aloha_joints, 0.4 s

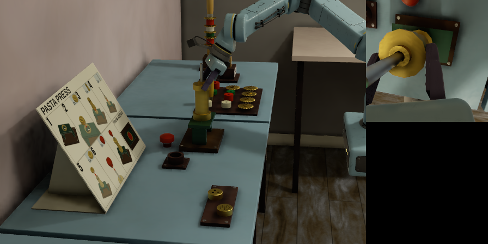R joints 54 66 85 112 103 -61 64, 622 -5 193, 52 17 -84, 31 -95 0, 54. Torso joints 499. Camera 332 1792 727, 18 -92 -34, -98 -19 -2
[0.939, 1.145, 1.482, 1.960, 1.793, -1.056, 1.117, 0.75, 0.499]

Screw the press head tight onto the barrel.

[0.799, 0.941, 1.304, 2.024, 1.747, -1.175, 1.880, 0.62, 0.499]
